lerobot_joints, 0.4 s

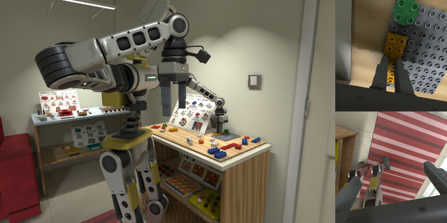R joints 107 75 -83 116 -75 109 -136, 350 -331 351, 0 0 -100, 0 -100 0, 110. L joints 79 80 -113 79 95 -56 55, 354 541 42, 0 0 -100, 85 -53 0, 13. Torso joints 477. Base. Camera 538 -840 442, -38 91 -18, 92 38 -2
{"right_j1.pos": 107.3, "right_j2.pos": 74.9, "right_j3.pos": -83.3, "right_j4.pos": 116.1, "right_j5.pos": -75.0, "right_j6.pos": 108.8, "right_j7.pos": -136.0, "right_grip.pos": 100, "left_j1.pos": 78.6, "left_j2.pos": 80.0, "left_j3.pos": -113.1, "left_j4.pos": 78.9, "left_j5.pos": 95.4, "left_j6.pos": -56.2, "left_j7.pos": 55.4, "left_grip.pos": 11, "t1.pos": 477.4, "forward.pos": 0.0, "left.pos": 0.0, "turn_left.pos": 0.0}

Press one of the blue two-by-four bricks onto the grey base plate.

{"right_j1.pos": 107.3, "right_j2.pos": 74.8, "right_j3.pos": -83.3, "right_j4.pos": 116.0, "right_j5.pos": -75.1, "right_j6.pos": 108.8, "right_j7.pos": -136.0, "right_grip.pos": 100, "left_j1.pos": 84.1, "left_j2.pos": 78.8, "left_j3.pos": -108.2, "left_j4.pos": 81.2, "left_j5.pos": 92.8, "left_j6.pos": -66.2, "left_j7.pos": 70.7, "left_grip.pos": 41, "t1.pos": 477.5, "forward.pos": 0.0, "left.pos": 0.0, "turn_left.pos": 0.0}
